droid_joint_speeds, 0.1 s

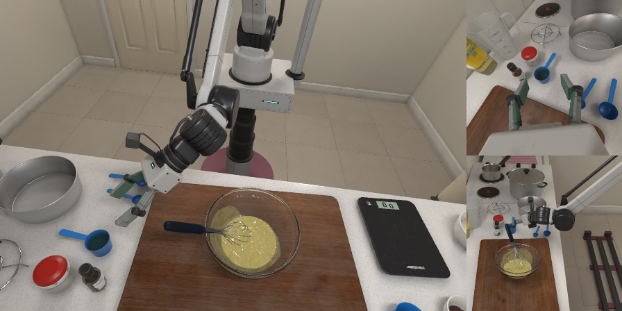R joints 7 40 139 -45 58 -114, 798 -251 113, 44 -67 -60, -85 -52 -5, 69. Torso joints 367. Camera 1088 -8 620, -70 -2 -72, -10 99 8

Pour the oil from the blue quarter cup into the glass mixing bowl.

[0.05, 0.10, 0.09, 0.00, -0.17, -0.27, 0.45, 0.000]
